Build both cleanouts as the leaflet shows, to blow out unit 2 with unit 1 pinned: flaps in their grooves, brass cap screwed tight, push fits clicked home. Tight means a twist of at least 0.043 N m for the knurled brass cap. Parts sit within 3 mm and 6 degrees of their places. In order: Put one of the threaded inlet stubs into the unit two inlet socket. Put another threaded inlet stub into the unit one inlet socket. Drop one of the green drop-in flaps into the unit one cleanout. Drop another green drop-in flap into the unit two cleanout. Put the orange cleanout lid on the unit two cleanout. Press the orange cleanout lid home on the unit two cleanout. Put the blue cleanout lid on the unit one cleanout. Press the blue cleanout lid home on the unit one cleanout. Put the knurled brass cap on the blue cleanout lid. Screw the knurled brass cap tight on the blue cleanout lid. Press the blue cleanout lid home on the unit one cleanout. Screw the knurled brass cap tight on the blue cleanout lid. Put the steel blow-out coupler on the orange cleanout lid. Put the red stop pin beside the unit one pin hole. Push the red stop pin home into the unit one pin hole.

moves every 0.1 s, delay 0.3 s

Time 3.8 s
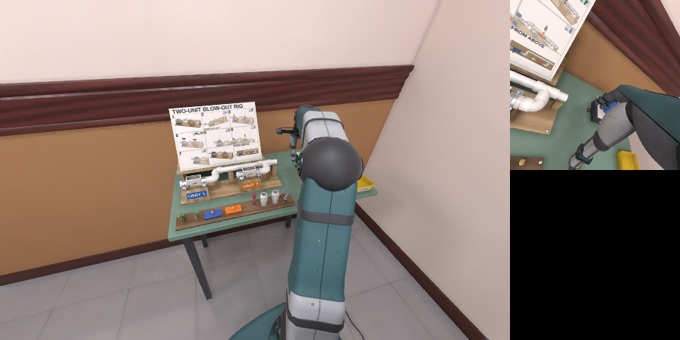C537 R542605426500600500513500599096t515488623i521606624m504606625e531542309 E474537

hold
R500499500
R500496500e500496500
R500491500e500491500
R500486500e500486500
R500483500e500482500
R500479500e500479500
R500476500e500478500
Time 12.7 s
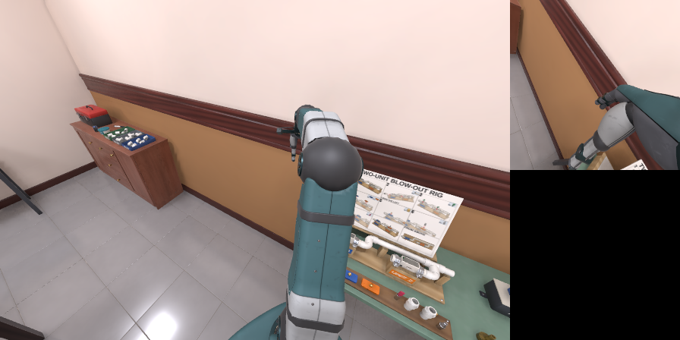C537 R543606425500600500514500599096t515488623i521606624m504606625e531542306 E474537

R500499498
hold
hold
hold
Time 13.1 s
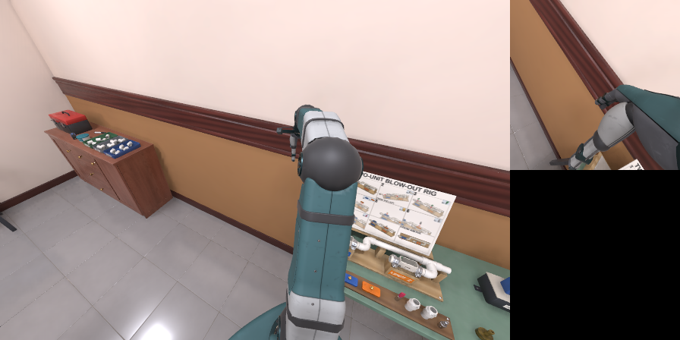C537 R542606426500600500513500599096t515488623i521606624m504606625e531542309 E474537

B500500500
E488504
E463512
E429524
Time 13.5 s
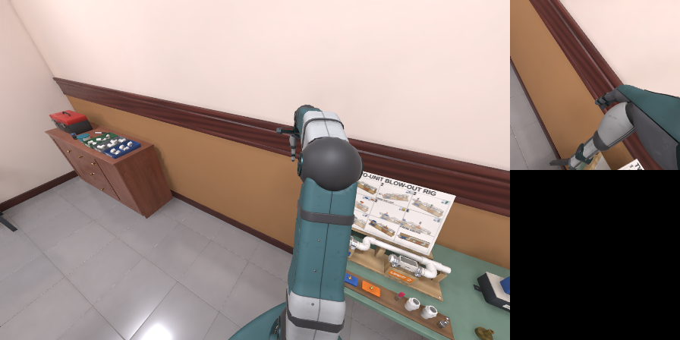C537 R542605426500600500513500599096t515488623i521606624m504606625e531542309 E474537

E396535
E370544
E355548
E353549
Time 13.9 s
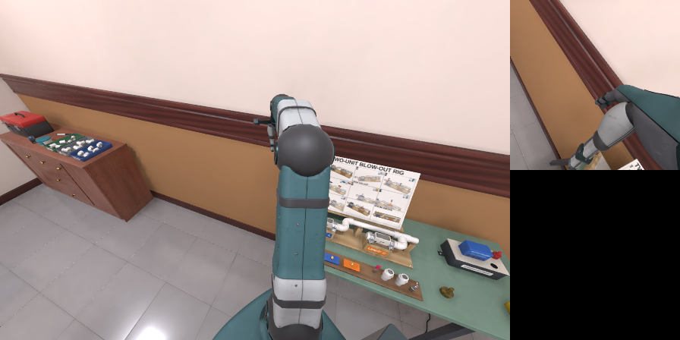C540 R508604431500600500497500600096t515488623i521606624m504606625e516541314 E464540

E363545
E387538
E420527
hold
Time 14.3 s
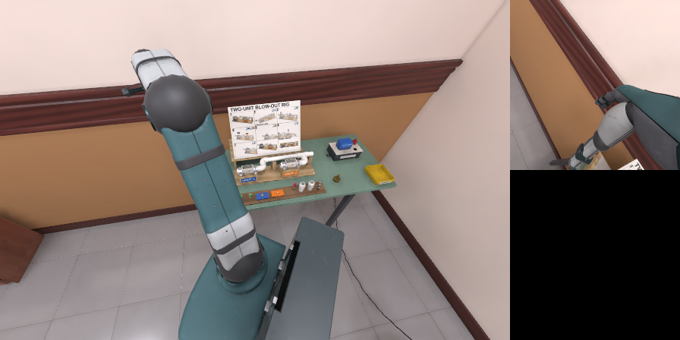C551 R392599403500600500441500581096t515488623i521606624m504606625e464536311 E430551

hold
hold
hold
hold
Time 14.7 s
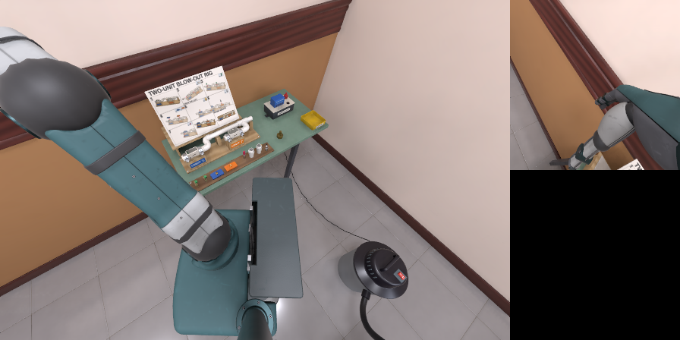C558 R340597359500600500418500557096t515488623i521606624m504606625e438534296 E411558

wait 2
Rm500499500
Ri498500500m500488501
Ri496500500m500457488
Ri495500500m501442464
Rm502456455
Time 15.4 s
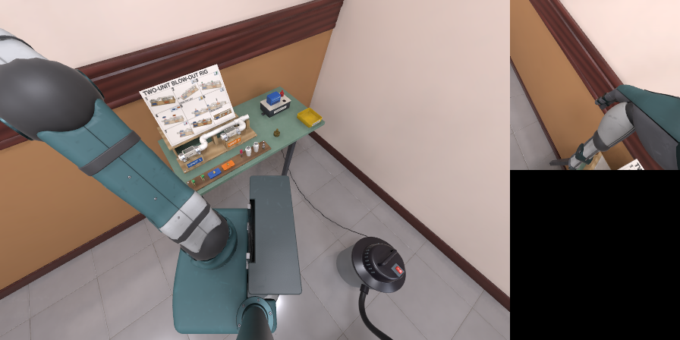C558 R338597357500600500417500556096t515488623i521606624m504606625e438534295 E410558

Ri498500500m502480465
Rm501495485
Rm500498493
Rm500500495
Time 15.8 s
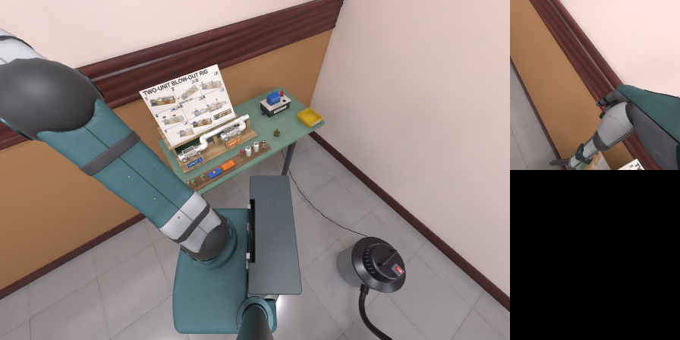C558 R338597357500600500417500556072t515488623i516604624m505546587e438534295 E410558

R505504503500502501500t500510501i500490501
R514512508499506503500t500512501i500489501
R526523515499510505500t500514501i500486501
R538532522499515508500t500512500i500487500
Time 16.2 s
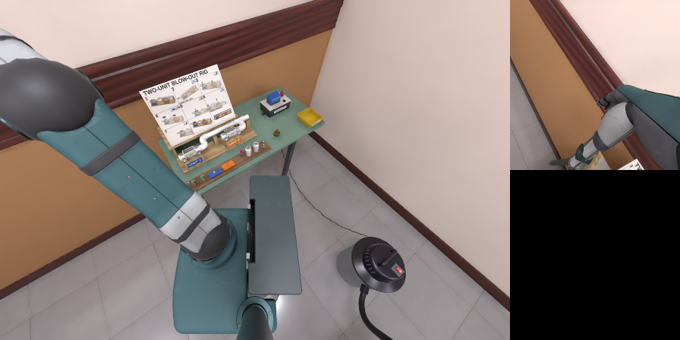C558 R339597357500600500417500556071t515488623i516605624m506544575e438534295 E410558

R545539526499518510500t500513500i500487500
R548541528499519510500t500513500i500488500
R549542529499519510500t500512500i500495500
R550543530499520511500t500503500i500495500
